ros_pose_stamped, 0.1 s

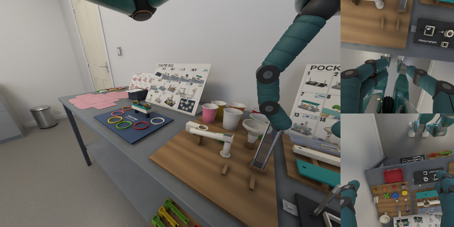R 285 -332 370, 0 0 -100, 0 100 0, 126, tips 0 -75 146, 12 74 147, -12 74 147. L 348 40 219, 1 0 -100, 21 -98 0, 30, tips 0 24 145, 12 -24 147, -12 -23 147. Base. Head 46 24. Camera 172 66 270, 64 66 -41, 72 -70 0
right_pose: {position: {x: 0.2845, y: -0.3318, z: 0.3703}, orientation: {x: 0.000, y: -1.000, z: 0.002, w: 0.000}}
right_gripper: {position: 0.1261}
right_thumb: {thumb_x: 0.0000, thumb_y: -0.0749, thumb_z: 0.1456}
right_index: {index_x: 0.0115, index_y: 0.0737, index_z: 0.1467}
right_middle: {middle_x: -0.0115, middle_y: 0.0737, middle_z: 0.1467}
left_pose: {position: {x: 0.3478, y: 0.0401, z: 0.2189}, orientation: {x: -0.995, y: -0.104, z: -0.004, w: 0.000}}
left_gripper: {position: 0.0304}
left_thumb: {thumb_x: 0.0000, thumb_y: 0.0243, thumb_z: 0.1452}
left_index: {index_x: 0.0115, index_y: -0.0236, index_z: 0.1470}
left_middle: {middle_x: -0.0115, middle_y: -0.0230, middle_z: 0.1467}
base: {forward: 0.0000, left: 0.0000, turn_left: 0.000}
head: {pan: 0.800, tilt: 0.419}

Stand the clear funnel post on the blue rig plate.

right_pose: {position: {x: 0.2846, y: -0.3318, z: 0.3701}, orientation: {x: 0.000, y: -1.000, z: 0.002, w: 0.001}}
right_index: {index_x: 0.0115, index_y: 0.0736, index_z: 0.1468}
right_middle: {middle_x: -0.0115, middle_y: 0.0736, middle_z: 0.1468}
left_pose: {position: {x: 0.3478, y: 0.0402, z: 0.2188}, orientation: {x: -0.995, y: -0.103, z: -0.004, w: 0.000}}
left_gripper: {position: 0.0302}
left_thumb: {thumb_x: 0.0000, thumb_y: 0.0235, thumb_z: 0.1453}
left_index: {index_x: 0.0115, index_y: -0.0241, index_z: 0.1470}
left_middle: {middle_x: -0.0115, middle_y: -0.0230, middle_z: 0.1468}
base: {forward: 0.0020, left: 0.0005, turn_left: 0.000}
